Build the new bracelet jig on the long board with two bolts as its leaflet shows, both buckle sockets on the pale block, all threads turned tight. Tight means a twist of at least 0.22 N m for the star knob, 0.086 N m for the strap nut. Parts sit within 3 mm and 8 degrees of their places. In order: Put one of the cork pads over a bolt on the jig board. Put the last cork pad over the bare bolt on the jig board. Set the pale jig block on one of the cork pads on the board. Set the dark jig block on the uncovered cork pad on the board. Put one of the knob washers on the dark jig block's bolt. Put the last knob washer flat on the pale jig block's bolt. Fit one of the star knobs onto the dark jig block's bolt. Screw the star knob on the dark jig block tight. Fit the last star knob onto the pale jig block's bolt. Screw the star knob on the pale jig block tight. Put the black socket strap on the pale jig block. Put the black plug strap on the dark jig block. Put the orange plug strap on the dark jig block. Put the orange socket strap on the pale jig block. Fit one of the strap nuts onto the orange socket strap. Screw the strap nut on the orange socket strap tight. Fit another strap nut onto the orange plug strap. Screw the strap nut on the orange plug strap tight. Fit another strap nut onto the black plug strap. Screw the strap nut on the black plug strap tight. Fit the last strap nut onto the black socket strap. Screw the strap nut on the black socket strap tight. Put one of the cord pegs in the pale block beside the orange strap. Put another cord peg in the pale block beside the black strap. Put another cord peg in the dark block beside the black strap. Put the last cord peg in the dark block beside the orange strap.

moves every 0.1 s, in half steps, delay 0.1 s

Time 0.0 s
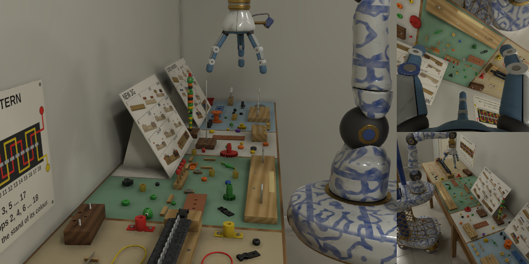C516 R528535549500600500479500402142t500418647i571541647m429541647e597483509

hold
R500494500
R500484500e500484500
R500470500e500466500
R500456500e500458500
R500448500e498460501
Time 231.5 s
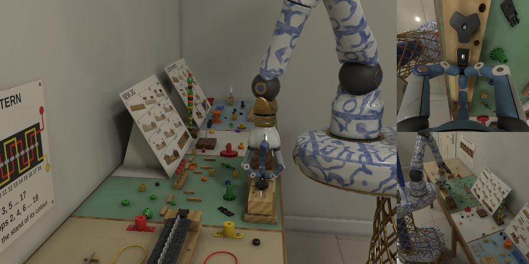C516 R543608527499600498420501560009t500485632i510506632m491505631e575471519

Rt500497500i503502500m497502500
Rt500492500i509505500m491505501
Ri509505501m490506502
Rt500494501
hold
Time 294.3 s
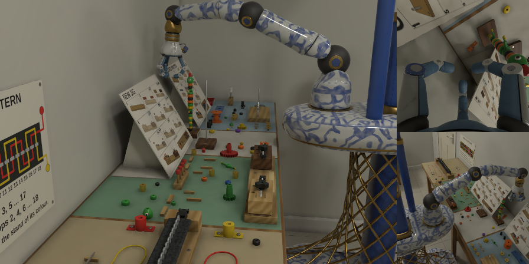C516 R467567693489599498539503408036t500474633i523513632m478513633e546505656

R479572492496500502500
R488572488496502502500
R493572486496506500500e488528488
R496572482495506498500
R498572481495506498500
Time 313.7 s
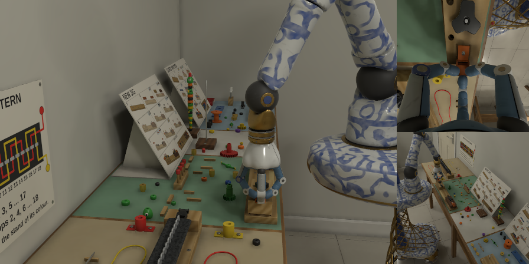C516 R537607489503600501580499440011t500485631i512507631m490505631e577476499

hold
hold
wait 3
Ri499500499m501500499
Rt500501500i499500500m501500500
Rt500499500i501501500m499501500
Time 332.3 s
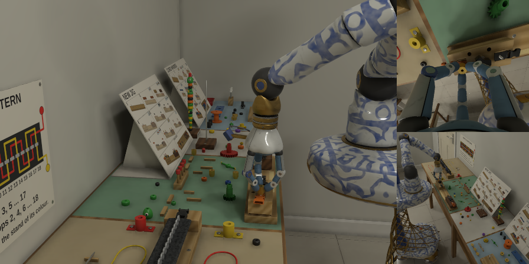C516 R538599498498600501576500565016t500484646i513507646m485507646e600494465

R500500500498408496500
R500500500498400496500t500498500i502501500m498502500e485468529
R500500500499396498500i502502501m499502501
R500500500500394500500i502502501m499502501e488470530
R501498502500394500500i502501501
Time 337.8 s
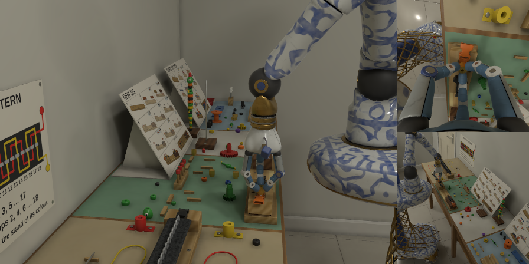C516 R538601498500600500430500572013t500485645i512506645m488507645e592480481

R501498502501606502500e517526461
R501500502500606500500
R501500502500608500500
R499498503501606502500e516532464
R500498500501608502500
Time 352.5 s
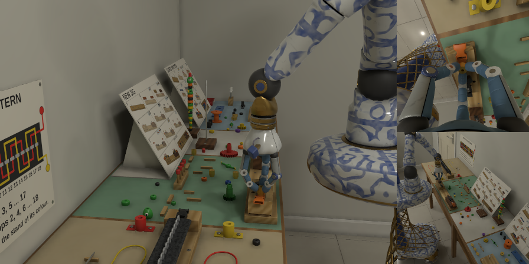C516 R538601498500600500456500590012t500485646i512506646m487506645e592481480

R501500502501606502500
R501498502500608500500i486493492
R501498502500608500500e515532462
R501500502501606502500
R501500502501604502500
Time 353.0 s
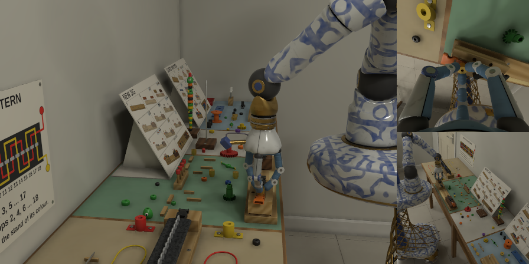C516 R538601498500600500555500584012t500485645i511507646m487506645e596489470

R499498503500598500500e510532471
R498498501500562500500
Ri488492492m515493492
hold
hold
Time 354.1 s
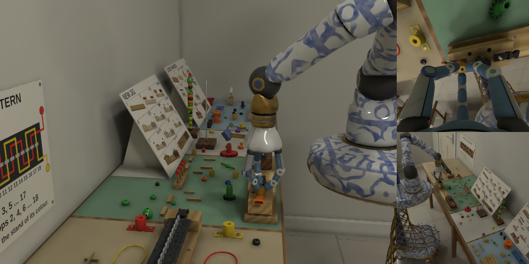C516 R538600498500600501571500570016t500484645i513508646m485507646e598490468

R499500503499410498500i503502500m499501500e489474528
R500498500500398500500t500498500i503502500m499502500
R502498499500394500500t500498501
R500500500499392498500i502501501e485472534
R500500500499392498500
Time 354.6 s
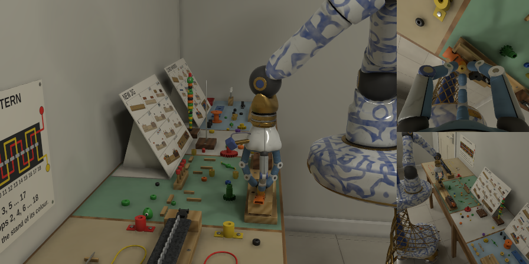C516 R538600498500600500483500599022t500481646i516510646m483509646e594482477

R500498500500394500500m499501500
R500498500500392500500
R500500500499392498500e485480534
R500500500499394498500
R500498500500394500500
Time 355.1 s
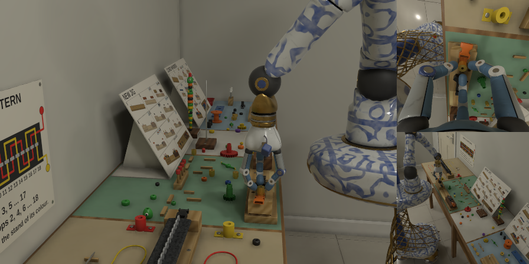C516 R538600498500600500407500536024t500480647i517510647m483510646e590475488

R500498500500394500500
R500500500500392500500e485488529
R500500500499392498500
R500500500501394497500
R500498500500394500500
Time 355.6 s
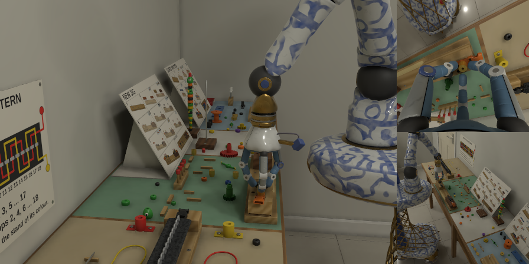C516 R538600498500600501421501438024t500480647i517510647m483510646e586472497

R500498500500394500500
R501500502500394500500e490494525
R500500500499394498500
R502500499499394498500
R500500500500394500500
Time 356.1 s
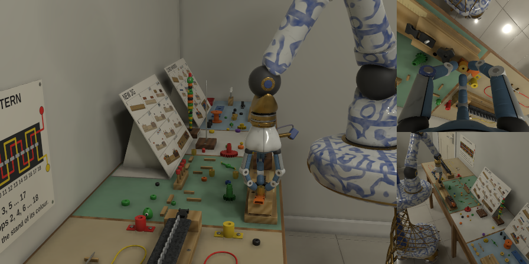C516 R538600498500600500512500401024t500480647i517510647m483510646e582470506

R500498500500392500500
R500498500500392500500e492498521
R500500500500394500500
R500502500500394500500
R500508500500394500500
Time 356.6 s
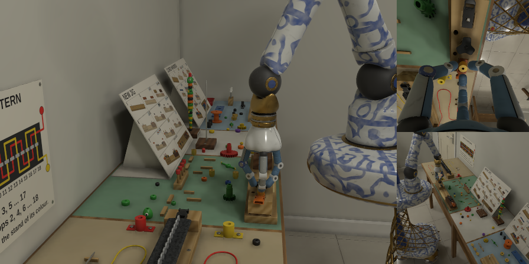C516 R538600498500600501592500460024t500480647i517510647m483510646e579469512

R500514500499400498500
R500510500499440498500
hold
hold
hold
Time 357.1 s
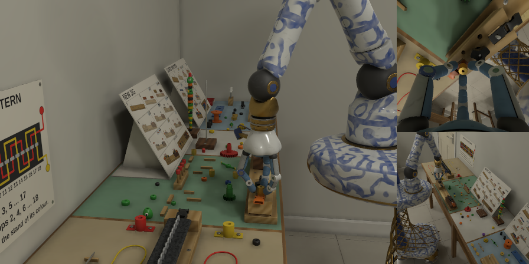C516 R538602498500600500600499507024t500480647i517510647m483510646e576470516

Rt500503500i498498500m502499500
R500498500500506500500t500505500i496497500m504498500
R500498500500512500500t500505500i496497500
R500500500500518500500t500504500i496497500m504498500
R500500500501532502500t500501500i498499499m501500500
R500500500501550502500t500507496i490494494m509495495
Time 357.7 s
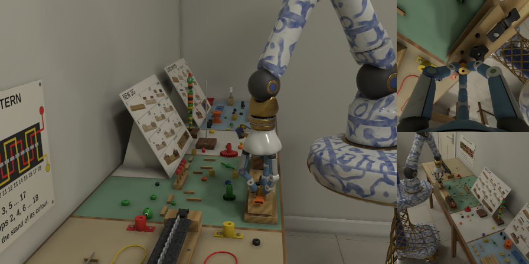C516 R538602498500600500600500495015t500485647i514508647m486508647e577470515

R501500502500570500500t500513493i482490489m516490490
R500500500500584500500t500516491i479489486m519488487
R500500500500594500500t500517491i478489485m520487486
R500498500500604500500t500518490i476488484m521487485e515502471
R500498500500606500500i476488484m521486485
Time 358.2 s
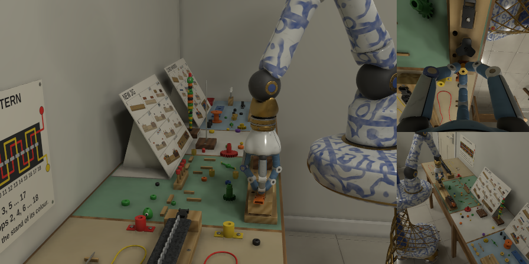C516 R538602498500600500568500427012t500487646i512507646m488508645e579470509

R500498500500606500500i476487483
R500498500500608500500
R500498500501608502500
R500498500501608502500e516506464
R498498501500606500500
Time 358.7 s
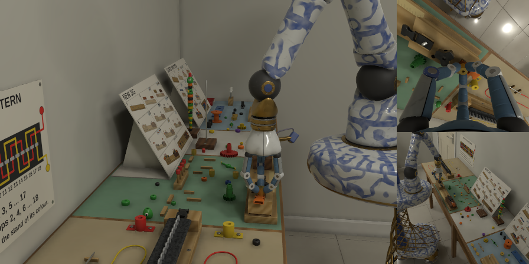C516 R538602498500600500471500404011t500487646i512506646m488507645e583471501

R498498501500608500500
R498498501500608500500i476488484
R498498501500608500500e516512464
R498498501501608502500
R498498501501606502500
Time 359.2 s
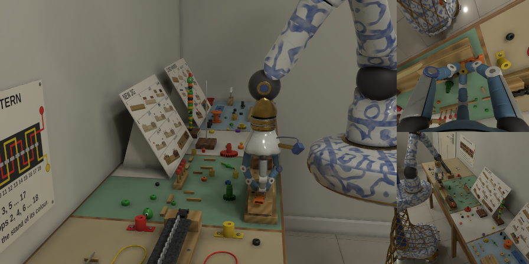C516 R538602498500600500403500477011t500487646i512506646m488507645e586474492

R499498503500604500500
R499498503500588500500
R499498503501570502500i476490485m520487486e513514472
R499498503501552502500
R498498501500538500500
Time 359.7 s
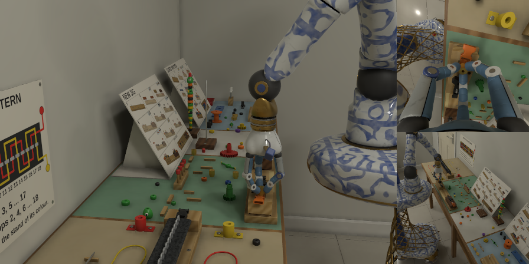C516 R538602498500600500417500556012t500486646i513505646m489508645e590478484

R499498503500520500500i476492485m518484486
hold
Rt500517490i477495486m517483486
R500498504502500499500
hold
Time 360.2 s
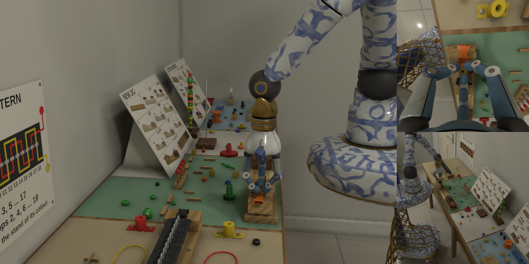C516 R538602498500600500426500567012t500487646i513504645m488509645e590479483

hold
R500498504500508500500t500518490i476496486m518483486
R499498503500518500500
R499498503500522500500
R500498504500522500500
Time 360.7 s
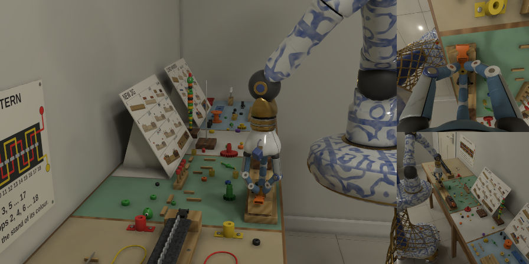C516 R538602498500600500433500574011t500487646i513504645m487507645e590479482

R500498504500522500500i475497486
R500498504501522502500
R500498504501522502500
R500498504502522499500
R500500504502522499500i475498486
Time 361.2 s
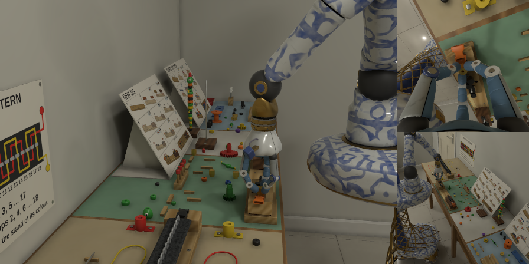C516 R538602498500600500451500587012t500487646i513504646m487506645e591480480

R500500504500522500500
R500498504500522500500
R500500504500522500500i478493487e506508488
R500500504500522500500
R502500504502522499500
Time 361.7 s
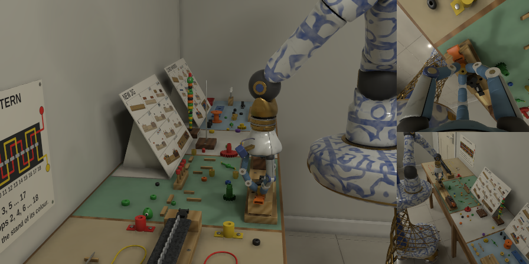C516 R538602498500600500470500595012t500486646i510508646m487506645e592482478

R501500502502522499500
R499500503500522500500
R500500504500522500500t500517490i479492487m518485486
R500500504500524500500
R501500502500524500500
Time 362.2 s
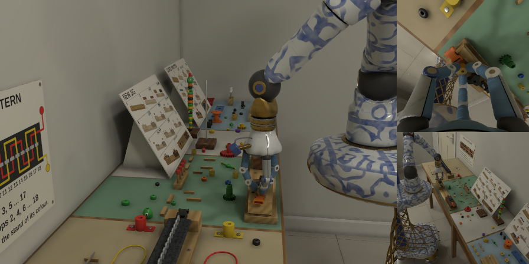C516 R538602498500600500491500600012t500486646i511507646m488507645e593484476

R501500502500522500500t500519489i478493487m518483486
R501500502500522500500i477493486m519482485
R503500501502522499500t500520488m520481484
R503500501502522499500i480490487m519481484
R501500502500522500500
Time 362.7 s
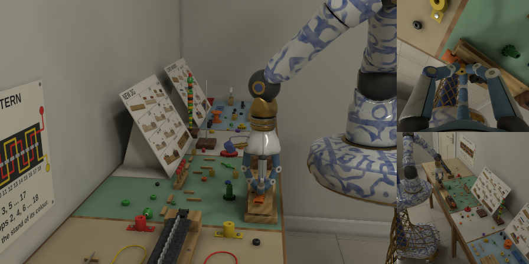C516 R538602498500600501513499599011t500486646i508509645m488509645e594485474

R501498502500524500500i482488487m518480484e504510489
R501498502500524500500
R500500500500522500500
R500500500500522500500i479489486m519481484
R500500500500514500500t500522487i478489485m520483484
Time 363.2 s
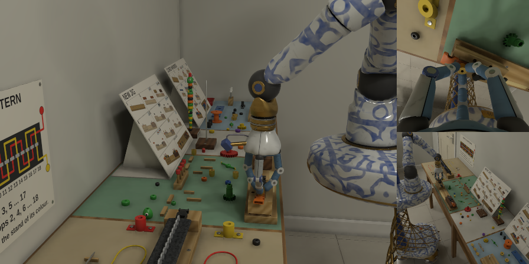C516 R538602498500600500534500594012t500486646i511507645m487506645e595487472

Ri477489484m521482483
Ri476489484
hold
R498500501500504500500
R498500501500512500500
R500500500500520500500
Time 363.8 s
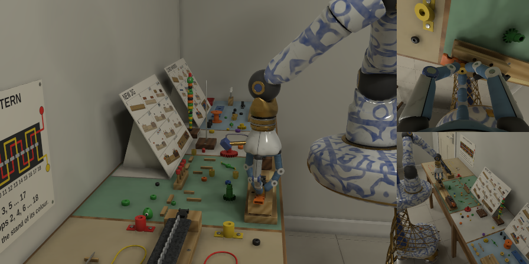C516 R538602498500600500540500592012t500486646i511507645m488507645e595487472

R500500500500522500500
R501500502500524500500
R500500500500524500500t500522486i477488484m520480483
R500500500500524500500t500522487i478489485e506512488
R500500500500522500500
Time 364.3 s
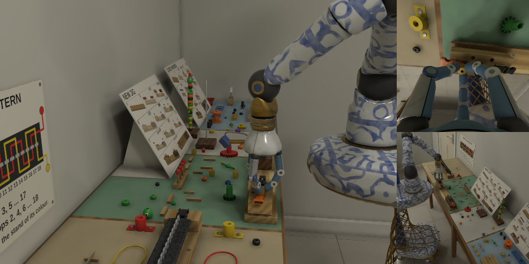C516 R538602498500600500559500581011t500486646i511506645m489508645e595489470

R500500500500520500500
R500500500500514500500
hold
Ri478491486m519478483
hold
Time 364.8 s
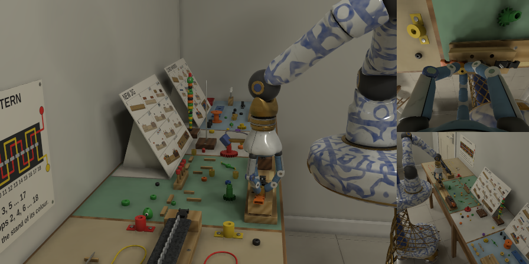C516 R538602498500600500567500574011t500486646i511505645m488508645e596490469

R500500500500502500500
R500500500500510500500
R500500500500520500500t500522486i477490485m522484483
R504500503502522499500t500520487i476488484m520499490
R507500501500522500500t500518490i480486486m518504492
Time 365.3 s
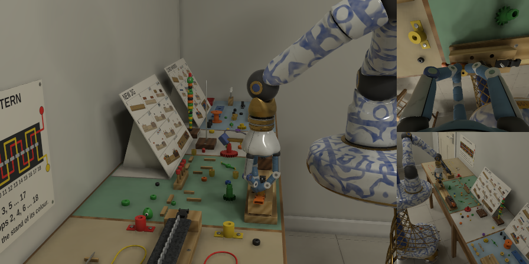C516 R536602498500600501575500566006t500491643i508507645m492490639e596491468

R511500499500522500500t500515492i483487488m517505493
R511500499499524498500
R511500499499524498500t500513493i484488489m515505494
R511500499500520500500t500511494i486490491m514506496
R511502499502512499500t500509495i487492492m512507497
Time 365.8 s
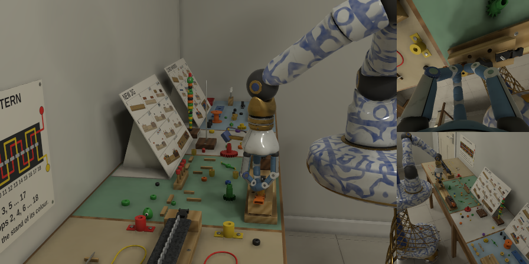C516 R537602498499600500588501548005t500491644i509505645m492491640e597492467

Rt500508496i488494493m510508498
R511502499499500498500t500507497i490495494m508509499
Rt500506497i491496495m507509500
Rt500505498i492497496m507510501
Rt500504498i494498497m502504501
R509500500501494497500t500501499i498499499m502503500
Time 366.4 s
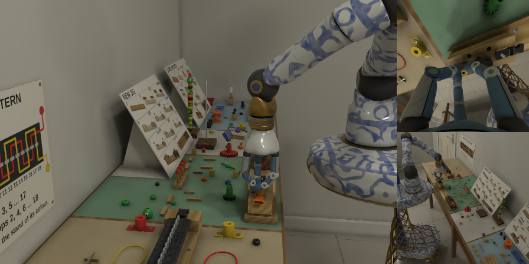C516 R537602498499600500589501546007t500490645i510505646m491491640e597492467

R509498500501490497500t500500499i500500499m499500500
R508494498500488500500t500499500i501501500m499501500e506498499
R506490499500488500500t500499500i501501500m498502501
R504486500500490500500t500500499i501501500m498503500
R503484501499494498500t500496500i505503500m496506502
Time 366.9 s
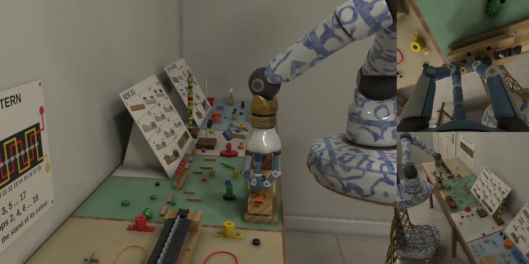C516 R538600498500600501584500554012t500486645i512506646m489491640e598491467

R500490500t500495501i505504500m494509504
R499496498500498500500t500495501m493509505
Rt500496501m496512504
Rm498510503
R500498500t500496501i502502501m498509502
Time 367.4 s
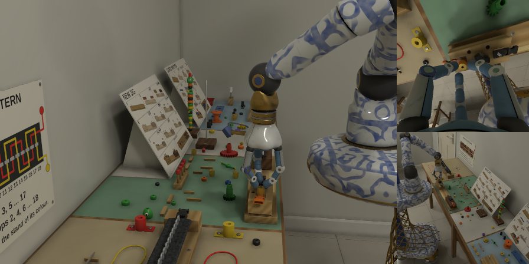C516 R538598498500600500583500556022t500481646i517510646m483504645e599490468

R500484500i503502500
R498470505500496500500
R492480524500476500500t500499500
R482498546500452500500m499501500
R475508563502434499500
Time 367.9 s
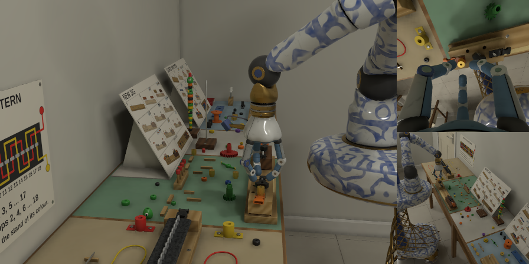C516 R537594502500600500575500566029t500477647i520512646m481511646e596486472

R473510573502424499500e437484544
R473508573500422500500e437486550
R471508574500420500500e438486556
R472510576500418500500e440490560
R474510575500420500500
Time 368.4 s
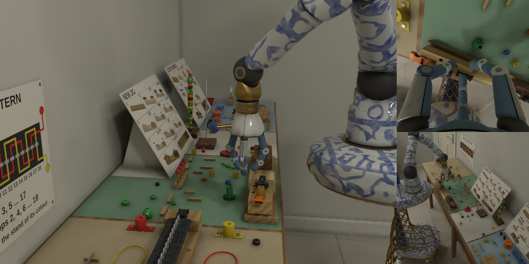C516 R529597522500600500510500599030t500477647i520512646m480511646e578482487

R474508575500422500500
R471508574500422500500
R471510574500420500500
R472510576500420500500e457506563
R472508576500420500500e462508560
